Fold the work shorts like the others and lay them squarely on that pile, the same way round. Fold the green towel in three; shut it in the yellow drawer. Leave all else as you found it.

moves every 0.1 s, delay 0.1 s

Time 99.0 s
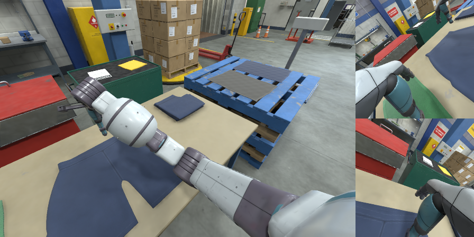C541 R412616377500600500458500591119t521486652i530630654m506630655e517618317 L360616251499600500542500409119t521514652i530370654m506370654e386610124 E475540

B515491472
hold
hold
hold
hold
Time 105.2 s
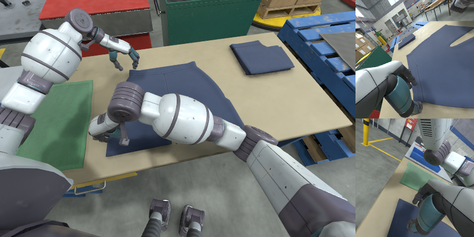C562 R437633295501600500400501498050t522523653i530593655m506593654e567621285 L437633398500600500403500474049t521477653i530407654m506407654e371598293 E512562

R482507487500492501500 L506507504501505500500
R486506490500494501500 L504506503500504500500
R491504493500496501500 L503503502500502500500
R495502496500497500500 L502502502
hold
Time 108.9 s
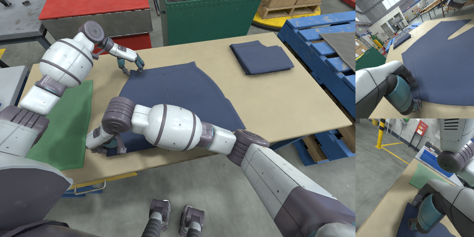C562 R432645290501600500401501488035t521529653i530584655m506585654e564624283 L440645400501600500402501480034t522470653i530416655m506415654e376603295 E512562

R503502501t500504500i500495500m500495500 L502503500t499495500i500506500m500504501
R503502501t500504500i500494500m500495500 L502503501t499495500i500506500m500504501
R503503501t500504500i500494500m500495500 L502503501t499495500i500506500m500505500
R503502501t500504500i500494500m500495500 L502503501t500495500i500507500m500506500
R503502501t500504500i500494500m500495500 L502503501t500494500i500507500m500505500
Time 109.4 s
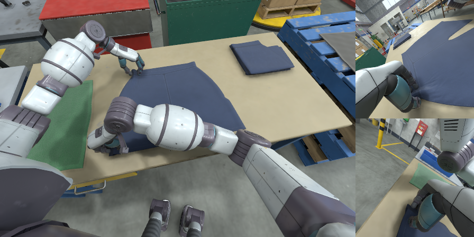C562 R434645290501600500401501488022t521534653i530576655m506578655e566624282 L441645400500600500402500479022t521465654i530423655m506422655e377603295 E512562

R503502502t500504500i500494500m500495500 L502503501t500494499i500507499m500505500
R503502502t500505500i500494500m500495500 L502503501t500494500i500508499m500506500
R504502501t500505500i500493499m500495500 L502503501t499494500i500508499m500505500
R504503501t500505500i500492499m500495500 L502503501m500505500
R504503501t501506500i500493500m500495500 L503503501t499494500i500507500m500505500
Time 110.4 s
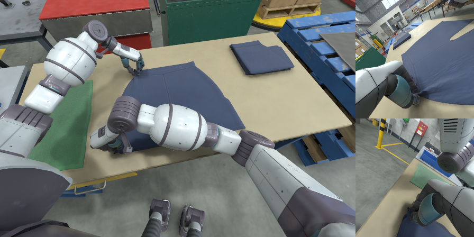C562 R436645291500600500401500488000t521544654i530563655m506564655e568624282 L444645401500600500402500480004t522460655i530436655m506435655e378603296 E512562

Rt503522493i499486495m500494497 Lt503469490i499518493m501507496
Rt504533487i498479491m501491495 Lt504461484i499524489m501511494
Rt505536484i498476489m501490494
Ri498477489 Lt504462484
Rt505535485
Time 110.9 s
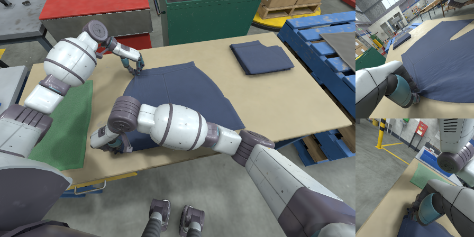C562 R436645291500600500401500488000t520546654i530560654m506561653e568624282 L444645400500600500402500480001t521457654i529435655m506435654e378603296 E512562

hold
hold
R500502501 L500502501
R501500501 L500501501
R502496501 L501499501
R504491502 L502496501
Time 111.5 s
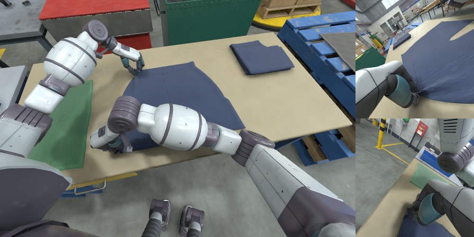C562 R436644291500600500401500488000t520547653i530562655m506562653e568623282 L444645400500600500402500480001t521456654i529435656m506435654e378603296 E512562

R505485502 L503493501
R507481502 L504490501
R508478501 L505488501
R511475502 L506486502m501510495
R513473503 L507485502
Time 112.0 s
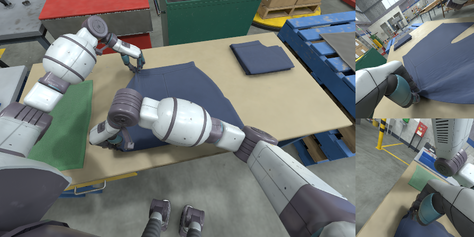C562 R440635292500600500401500488000t520547653i530562655m506562653e570620285 L446640401500600500402500480001t521456654i529435656m506435654e379602298 E512562

R516472503 L509484502
R518472504 L510485502500501500500
R519472504 L511485503
R521472505499499500500 L512485503
R521473505 L512485503
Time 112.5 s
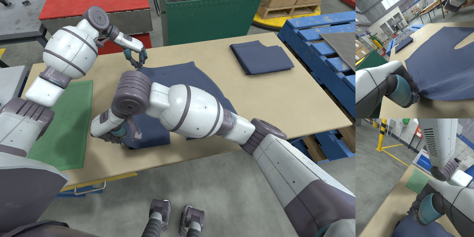C562 R449620293500600500401500487000t520547653i530562655m506562653e576614290 L451632402500600500402500480001t521456654i529435656m506435654e381600301 E512562

R522473504 L512486502
R522474505 L513485503
R523474505500499499500 L513486503
R524475505 L514486503
R524475505500499500500 L514486503
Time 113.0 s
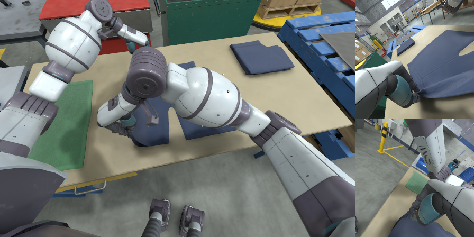C562 R461607296500600500401500486000t520547653i530562655m506562653e584608293 L457625403500600500402500480001t521456654i529435656m506435654e384598306 E512562

R525477506500499500500 L514487503
R525477506 L514487503
R526478505499499499500 L515487503
R527479505499498499500 L516488503
R528479506 L516489503
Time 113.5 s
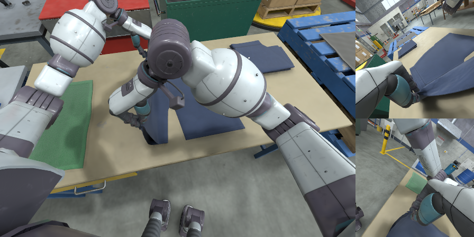C562 R474596298500600500401500484000t520547653i530562655m506562653e593601295 L465618405500600500402500480001t521456654i529435656m506435654e389597310 E512562

R528481506500499500500 L516490504
R529482506500499500500 L516491503
R530484507 L517491503
R530485507500499499500 L517491503
R528487506499499499500 L516493503
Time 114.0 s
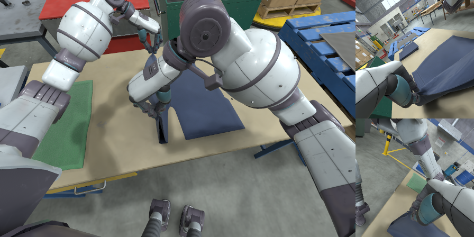C562 R489587302500600501402500482000t520547653i530562655m506562653e605595292 L473613406500600500402500480001t521456654i529435656m506435654e394596315 E512562

R526487505499498500500 L515493504
R523489505 L513494503
R520491504 L511495503
R516493504500500499500 L509496502
R512495502 L507497502
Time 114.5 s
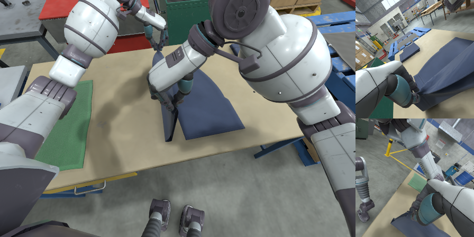C562 R500581304500600500402500480000t519547653i530562655m506562653e613592289 L480610408500600500402500480001t521456654i529435656m506435654e398595318 E512562

R508497502 L505498501
R505498501
hold
hold
L500500500
hold
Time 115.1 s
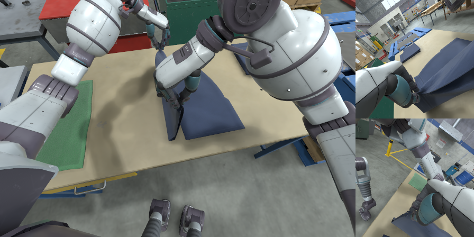C562 R502581304500600500402500480000t519547653i530562655m506562653e615591289 L481610408500600500402500480001t521456654i529435656m506435654e400595319 E512562

hold
hold
hold
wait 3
R501500500 L501500500
R503500500 L502500500
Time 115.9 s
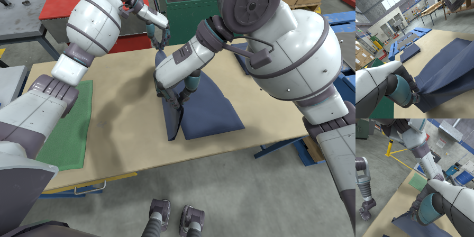C562 R502581304500600500402500480000t519547653i530562655m506562653e615591289 L481610408500600500402500480001t521456654i529435656m506435654e400595319 E512562

R507500501500499500500 L504501501
R511501502 L506501502
R515502503 L508502502
R519504504 L510502502
R522507504500499500500 L513504502
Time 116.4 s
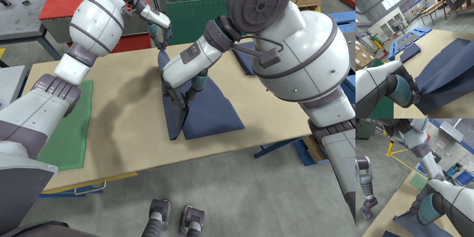C562 R508581305500600500402500479000t519547653i530562655m506562653e620591285 L484611409500600500402500480001t521456654i529435656m506435654e402595320 E512562

R524510505 L515505503
R524515505 L516507503
R525518505 L515508503
R525521505500499500500 L515510503
R525521505 L516510503
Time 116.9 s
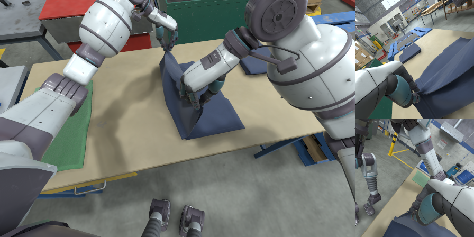C562 R520589308500600500402500478000t519547653i530562655m506562653e629593273 L492614410500600500402500480001t521456654i529435656m506435654e407596321 E512562

R524523505500499499500 L515510503
R524523505500499499500 L515510503
R523523505 L514510503
R523523504 L513510503
R523524504500499500500 L512510503
